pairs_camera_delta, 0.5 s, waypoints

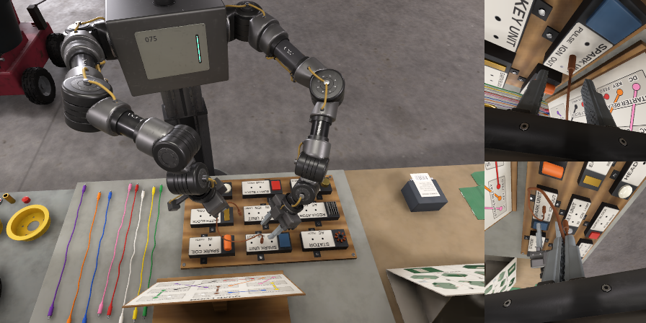R -56 123 825, 31 41 86, -55 -66 51, 2. L 88 228 987, -50 69 53, 40 72 -56, 45. Base. Camera 1032, 0 -62 -79

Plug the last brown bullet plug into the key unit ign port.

R: position x=+0 y=+0 z=+0 grip=-2 | L: position x=-44 y=-98 z=-64 rotation rx=+5.6 ry=+10.0 rz=-7.4 grip=+25
